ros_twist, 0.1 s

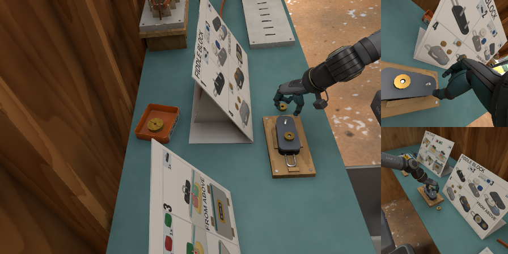R 490 37 87, -1 1 -100, 80 -60 -1, 24, tips 12 14 105, 13 65 106, 5 36 62. Base. Camera 676 622 724, 10 -65 -76, -99 -2 -12

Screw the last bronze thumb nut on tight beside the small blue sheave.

twist: {linear: {x: -0.011, y: -0.067, z: 0.003}, angular: {x: -0.01, y: 0.03, z: 0.88}}
gripper: {position: 0.024}
thumb: {thumb_x: 0.000, thumb_y: 0.000, thumb_z: 0.000}
index: {index_x: 0.000, index_y: 0.000, index_z: 0.000}
middle: {middle_x: 0.000, middle_y: 0.000, middle_z: 0.000}
cmd_vel: {linear: {x: 0.000, y: 0.000}, angular: {z: 0.00}}
